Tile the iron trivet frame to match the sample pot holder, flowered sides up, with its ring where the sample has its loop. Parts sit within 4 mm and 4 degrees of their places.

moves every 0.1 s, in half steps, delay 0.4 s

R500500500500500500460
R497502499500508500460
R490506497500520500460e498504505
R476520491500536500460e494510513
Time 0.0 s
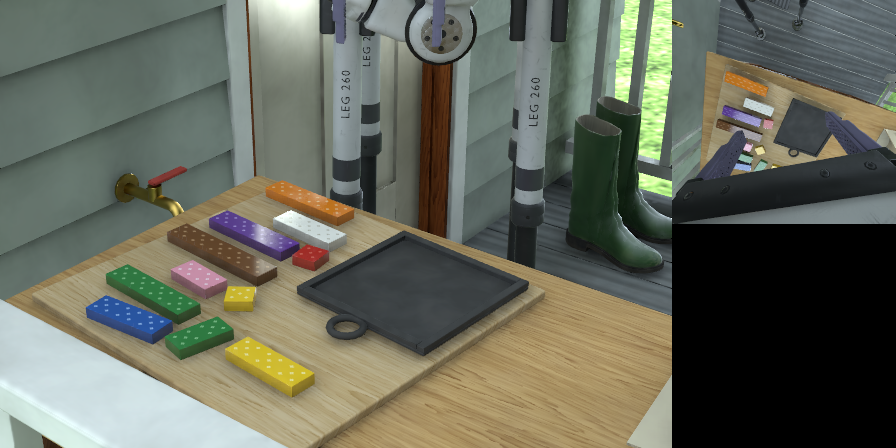C527 R514610591500600501599500486110e456584651

R456536483500552500460e493510530
R435552476500566500469
R417562469498576501500e488522538
R410570465498586501500
R408572466498594501500
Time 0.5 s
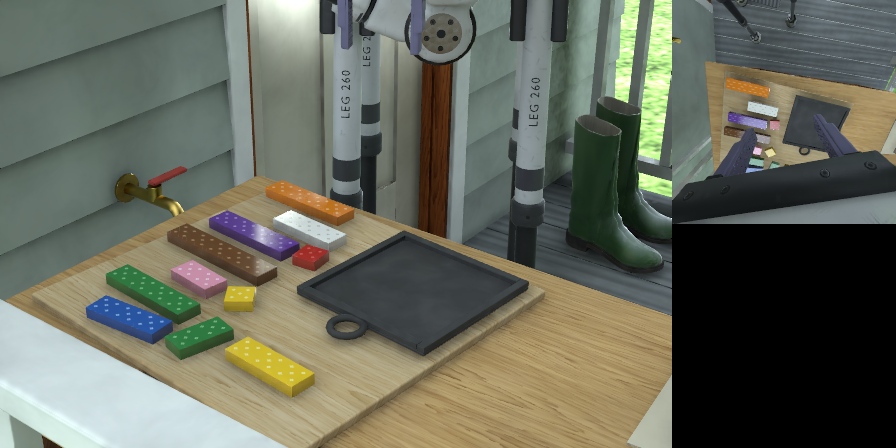C527 R511613589500600501594500467071e455584652

R408572466498596501500
R408574466498598501500e494518513
R408576466498598501500e485536501
R411578467498594501500
R417578469498586501500
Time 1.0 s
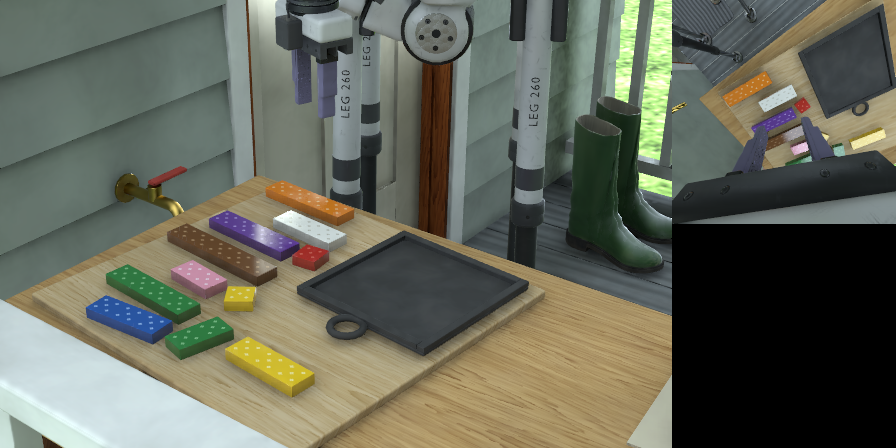C527 R486633580501600500537500407048e453588663

R428578474499580503500
R444568479499568503500
R463556485498554501500
R480540490498536501500
R492524494500520500500
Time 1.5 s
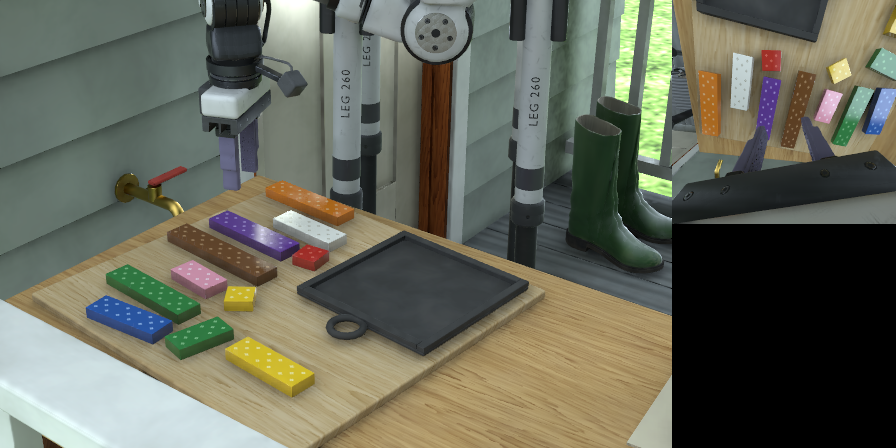C527 R466652573501600500462500407048e451595662

R499512498500508500500
hold
hold
R500500500
hold
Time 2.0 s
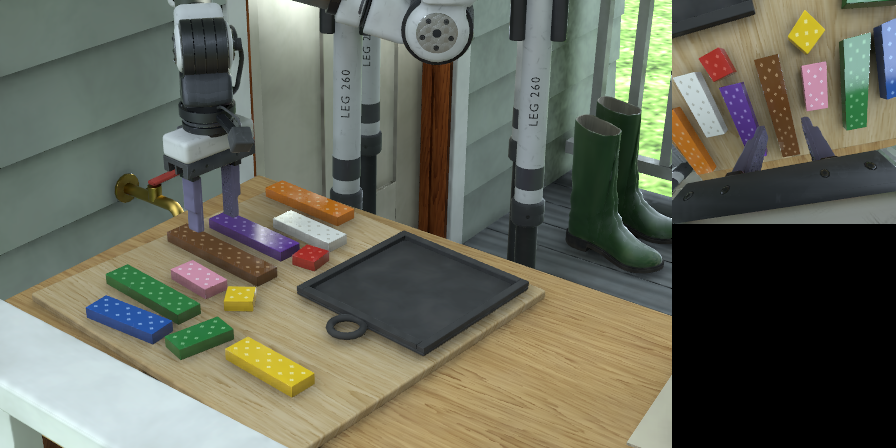C527 R459663570500600501431501428048e449598660

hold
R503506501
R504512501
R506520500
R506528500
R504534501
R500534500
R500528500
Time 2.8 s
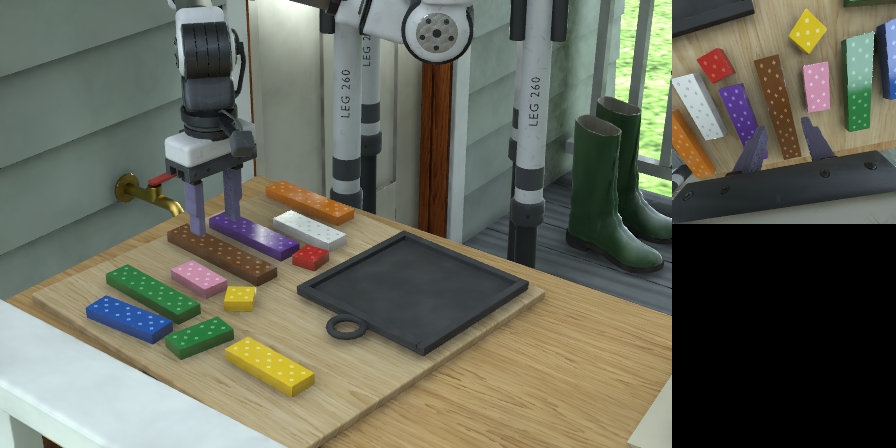C527 R459665570500600500431500428048e449599660

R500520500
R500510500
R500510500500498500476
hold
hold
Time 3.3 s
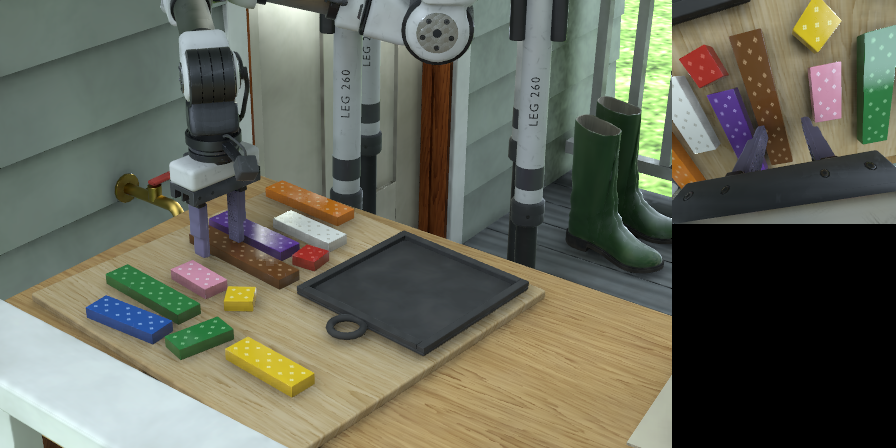C527 R460673570500600500431500428047e448603659

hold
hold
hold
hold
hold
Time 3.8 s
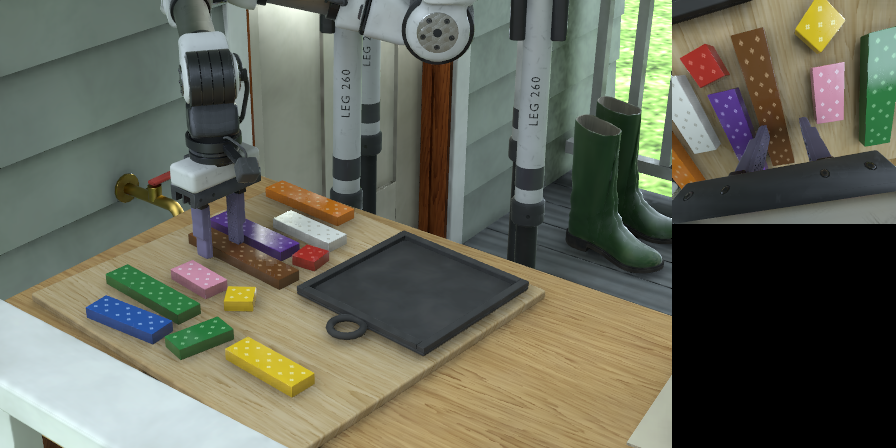C527 R460673570501600500432501427028e448603659

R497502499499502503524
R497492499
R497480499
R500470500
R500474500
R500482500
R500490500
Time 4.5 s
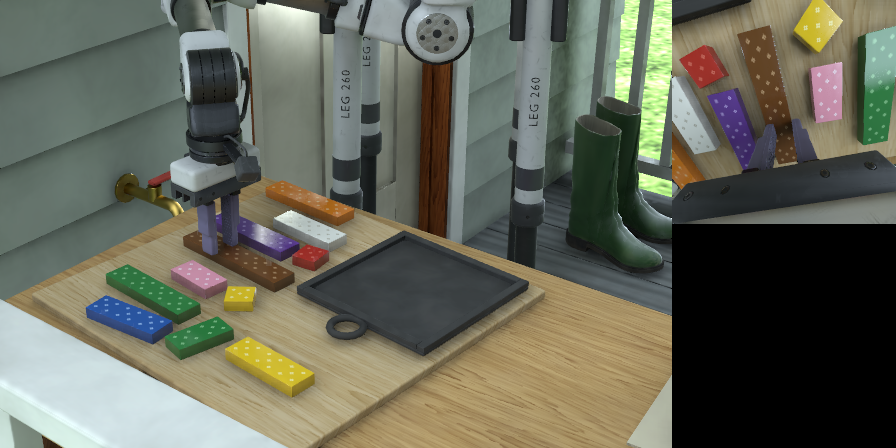C527 R460672570500600500431500428023e448602659

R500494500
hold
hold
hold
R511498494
